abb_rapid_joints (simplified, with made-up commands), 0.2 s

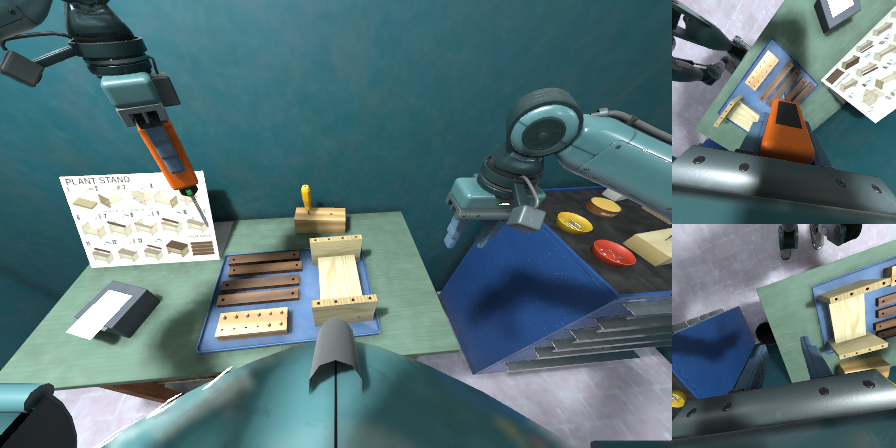R joints 78 58 -66 122 92 -105 62, 378 -236 334, 1 0 -100, 0 100 0, 46. L joints 116 52 -92 96 108 -107 -9, 446 268 460, 0 1 -100, 83 56 0, 42. Torso joints 494. Base. Head 0 45. Camera 111 1 644, 71 0 -71, 0 -100 0
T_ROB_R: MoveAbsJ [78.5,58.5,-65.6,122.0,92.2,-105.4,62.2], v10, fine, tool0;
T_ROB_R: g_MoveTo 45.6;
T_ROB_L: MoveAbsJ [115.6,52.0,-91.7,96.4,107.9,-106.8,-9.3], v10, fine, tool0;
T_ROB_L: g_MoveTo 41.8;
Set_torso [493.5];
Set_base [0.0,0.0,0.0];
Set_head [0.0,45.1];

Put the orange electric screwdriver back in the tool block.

T_ROB_R: MoveAbsJ [78.5,58.6,-65.5,122.2,92.3,-105.3,62.3], v300, fine, tool0;
T_ROB_L: MoveAbsJ [115.8,52.1,-91.7,96.5,108.0,-106.9,-9.2], v400, fine, tool0;
T_ROB_L: g_MoveTo 31.8;
Set_base [6.5,-8.8,-5.8];
